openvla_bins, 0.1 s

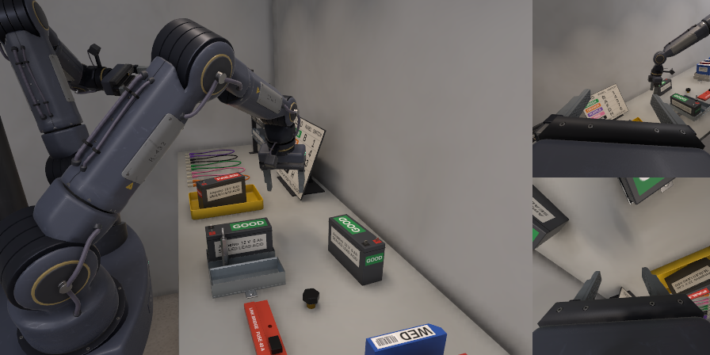R 50 24 906, 11 78 61, -97 -4 22, 74. L -342 -285 1008, 99 7 -11, -13 69 -71, 110. Camera 484, -4 -94 -35

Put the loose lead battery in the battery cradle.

141 132 116 128 115 123 171 128 128 128 128 128 128 255
